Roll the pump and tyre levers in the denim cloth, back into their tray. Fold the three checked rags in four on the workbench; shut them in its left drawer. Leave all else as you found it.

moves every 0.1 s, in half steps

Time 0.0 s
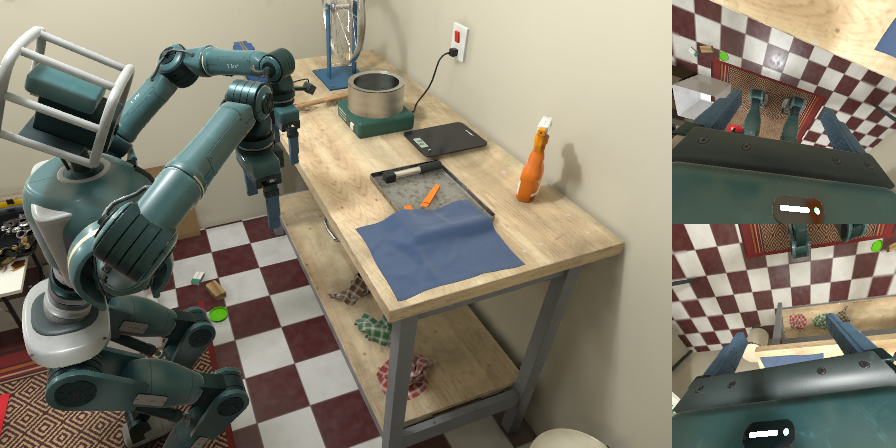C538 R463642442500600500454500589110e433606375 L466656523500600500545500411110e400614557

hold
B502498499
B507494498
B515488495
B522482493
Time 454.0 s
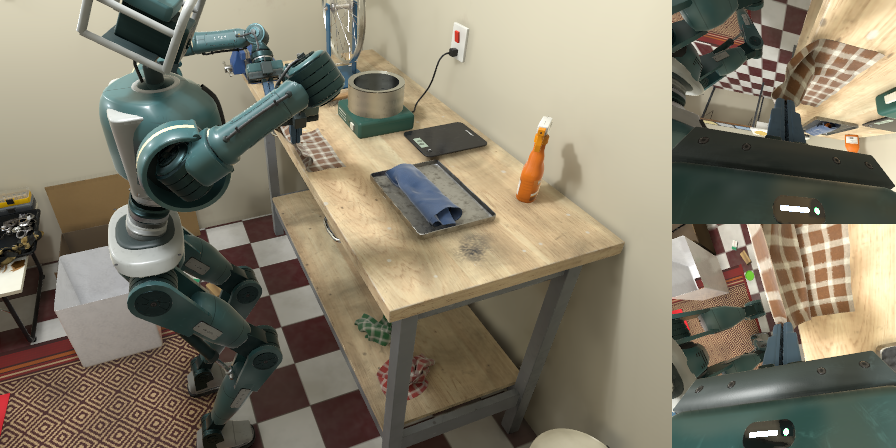C538 R467669559490595529594500534002e489591474 L448665608521579442594500534002e362631641

R480516494 L477518494
R485510495 L485512495
R492506497 L490506496
hold
hold
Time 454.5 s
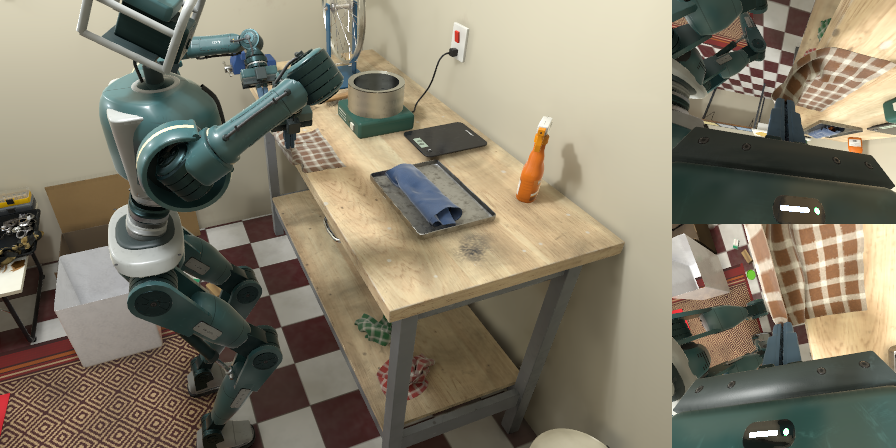C538 R464672558490595529594500534002e488590475 L444668607521579442594500534002e358633640

hold
hold
hold
hold
hold
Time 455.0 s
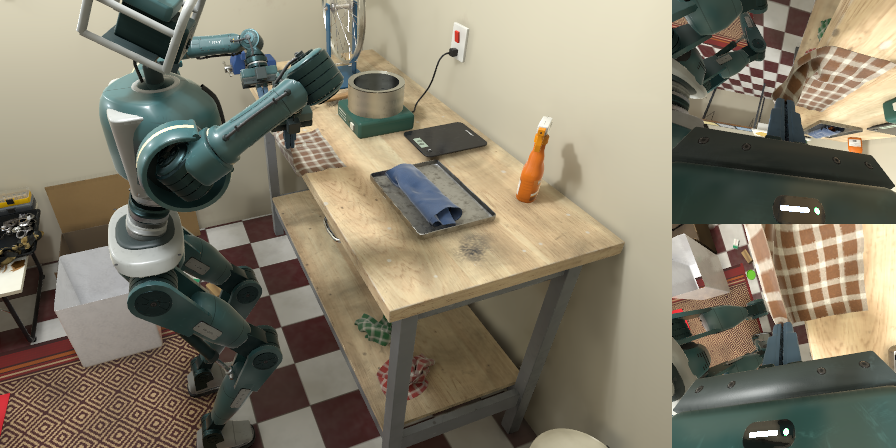C538 R464672558490595529594500534002e488590475 L444668607521579442594500534002e358633640

R503500500 L503500503
R507500502 L507500504501500501500
R514498503500500503500 L517500506503500506500
R520496506498500507500 L524498508504500507500
R525498509498500507500 L527498510504500507500
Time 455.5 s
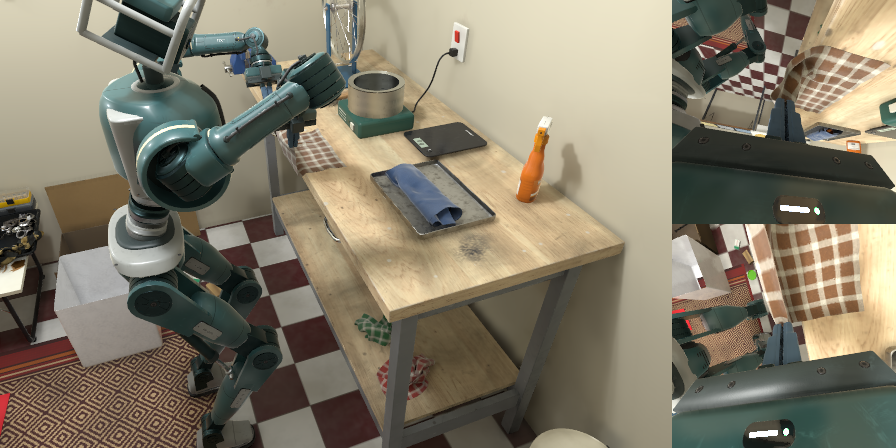C538 R466672558489595529594501534002e490593474 L447668608519580443594502534002e363631641

R527498510497500506500 L528498512504500507500
R527498510497500506500 L529498513503500509500
R528500509497500506500 L531500512503500509500e542476507
R528502509496500507500 L531504512503500509500e541474505
R525504509496500510500 L529506513503500509500
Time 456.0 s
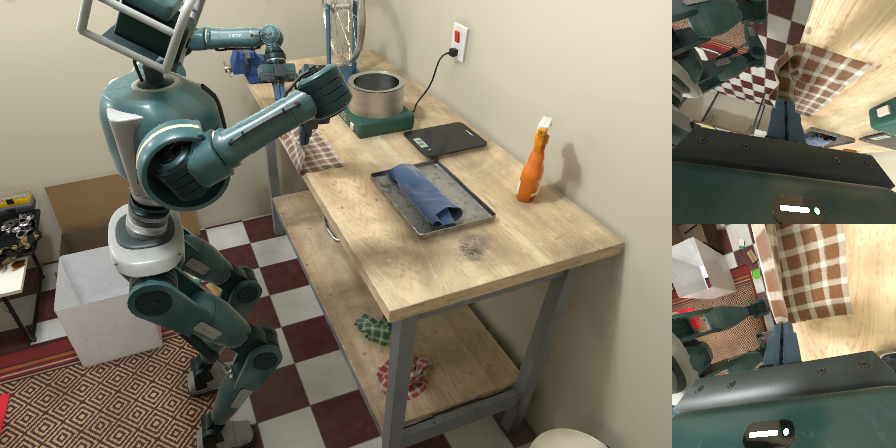C538 R474671561483595526594508534002e493598475 L455668611512583446594508534002e374625643

R525506509496500510500 L528508512503500509500
R525506509494500508500 L529508511500500508500
R525506509494500508500 L529508511500500508500
R525506509494500508500 L529510511501500510500
R524508508494500508500 L528512509503500509500
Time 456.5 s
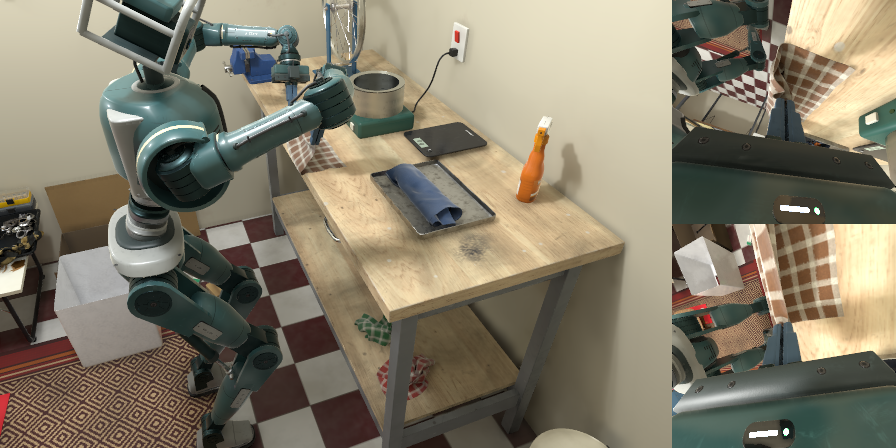C538 R481673564473594520592519533002e495605479 L464670615504585447593517534002e387621644

R522512509494498508500 L527514510501500507500
R521514508 L524514510503500506500
R520514506499500501500 L520516509
R517514506 L517516506504502502500
R515516507499500499500 L517518506
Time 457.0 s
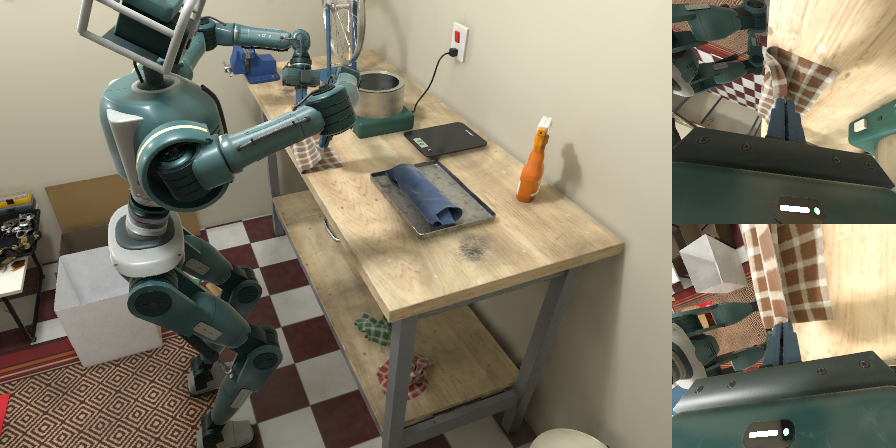C538 R487677566469593518591524533002e495611483 L470674617500586449592520534002e395620643

R515518505496500498500 L517520506504500502500
R515518505 L515520507
R515516505 L514518506503500500500
R514516506 L514520506504502502500
R513516505499500499500 L514518506
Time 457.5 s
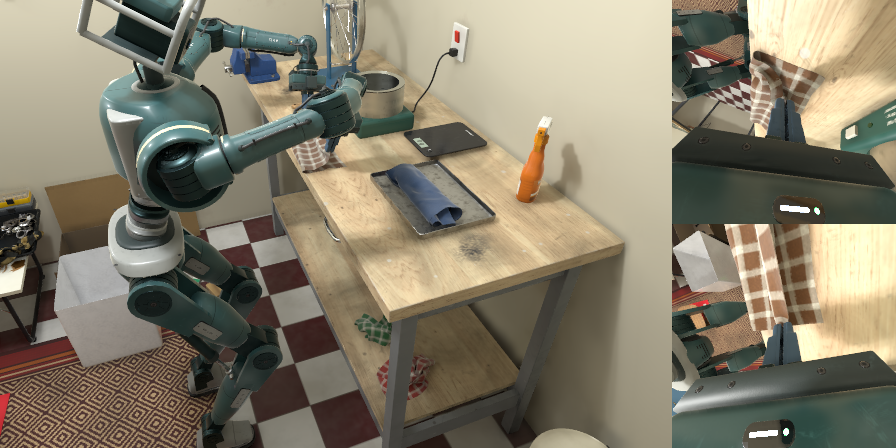C538 R491681567470594516591524533002e495614486 L474679619499587451592520534002e401621642

R513514505 L513516505
R508510503 L508512503501500501500
R504506502 L506506503
hold
hold
